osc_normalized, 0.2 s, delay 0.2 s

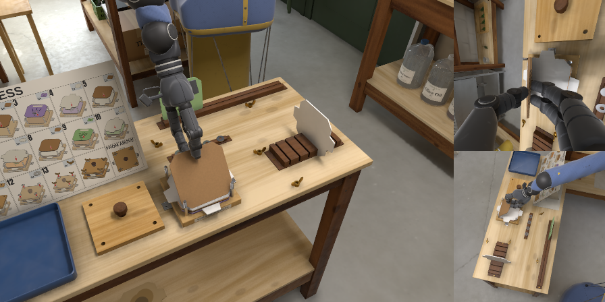R 935 -255 1010, 51 16 -84, -81 -23 -54, 1, tips 0 -12 176, 15 11 178, -15 11 178. Base. Camera 1572 -300 1626, -70 14 -70, 20 98 0

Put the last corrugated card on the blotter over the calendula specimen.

[0.000, 0.000, 0.000, 0.000, 0.000, 0.000, 0.73, 0.000, -0.053, 0.000, 0.000, 0.059, 0.000, 0.000, 0.059, 0.000, 0.000, 0.000, 0.000]
